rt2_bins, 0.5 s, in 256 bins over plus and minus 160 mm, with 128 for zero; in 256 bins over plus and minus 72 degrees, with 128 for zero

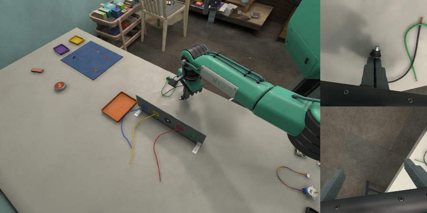R 547 -98 225, 0 0 -100, 0 100 0, 110. L 634 180 30, 2 -1 -100, 49 -87 2, 1. Camera 728 624 589, 3 -56 -82, -100 -3 -1

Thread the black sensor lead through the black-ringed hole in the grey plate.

0 128 128 128 128 128 128 0 115 192 124 128 128 162 254
